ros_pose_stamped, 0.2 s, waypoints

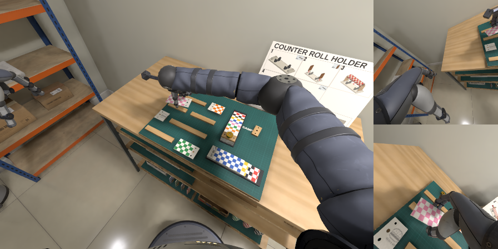R 654 -2 86, 3 -1 -100, 92 -39 3, 51, tips 15 13 125, 24 79 125, 6 79 125, -9 40 59, -21 40 53. L 449 415 270, 0 0 -100, -100 0 0, 96, tips 15 12 123, 23 -106 124, 6 -106 125, -10 -40 67, -21 -39 60. Base. Head -3 51. Camera 126 -3 560, 63 -4 -78, -6 -100 0
right_pose: {position: {x: 0.6540, y: -0.0021, z: 0.0864}, orientation: {x: 0.832, y: 0.554, z: 0.009, w: 0.014}}
right_gripper: {position: 0.0515}
right_thumb: {thumb_x: 0.0151, thumb_y: 0.0129, thumb_z: 0.1246}
right_index: {index_x: 0.0241, index_y: 0.0792, index_z: 0.1255}
right_middle: {middle_x: 0.0063, middle_y: 0.0795, middle_z: 0.1253}
right_ring: {ring_x: -0.0094, ring_y: 0.0396, ring_z: 0.0587}
right_little: {little_x: -0.0210, little_y: 0.0395, little_z: 0.0533}
left_pose: {position: {x: 0.4493, y: 0.4151, z: 0.2700}, orientation: {x: 0.707, y: -0.707, z: -0.001, w: 0.001}}
left_gripper: {position: 0.0960}
left_thumb: {thumb_x: 0.0151, thumb_y: 0.0123, thumb_z: 0.1230}
left_index: {index_x: 0.0232, index_y: -0.1056, index_z: 0.1243}
left_middle: {middle_x: 0.0059, middle_y: -0.1062, middle_z: 0.1253}
left_ring: {ring_x: -0.0099, ring_y: -0.0400, ring_z: 0.0665}
left_little: {little_x: -0.0210, little_y: -0.0391, little_z: 0.0600}
base: {forward: 0.0000, left: 0.0000, turn_left: 0.000}
head: {pan: -0.059, tilt: 0.891}

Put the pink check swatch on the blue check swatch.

right_pose: {position: {x: 0.6190, y: -0.0234, z: 0.0895}, orientation: {x: 0.712, y: 0.702, z: 0.007, w: 0.009}}
right_gripper: {position: 0.0367}
right_thumb: {thumb_x: 0.0159, thumb_y: 0.0248, thumb_z: 0.1235}
right_index: {index_x: 0.0232, index_y: 0.0736, index_z: 0.1254}
right_middle: {middle_x: 0.0061, middle_y: 0.0737, middle_z: 0.1243}
right_ring: {ring_x: -0.0095, ring_y: 0.0408, ring_z: 0.0576}
right_little: {little_x: -0.0207, little_y: 0.0401, little_z: 0.0526}
left_pose: {position: {x: 0.4490, y: 0.4140, z: 0.2706}, orientation: {x: 0.707, y: -0.707, z: -0.001, w: 0.000}}
left_thumb: {thumb_x: 0.0150, thumb_y: 0.0120, thumb_z: 0.1231}
left_index: {index_x: 0.0226, index_y: -0.1056, index_z: 0.1242}
left_middle: {middle_x: 0.0055, middle_y: -0.1062, middle_z: 0.1253}
left_ring: {ring_x: -0.0099, ring_y: -0.0402, ring_z: 0.0663}
left_little: {little_x: -0.0214, little_y: -0.0392, little_z: 0.0602}
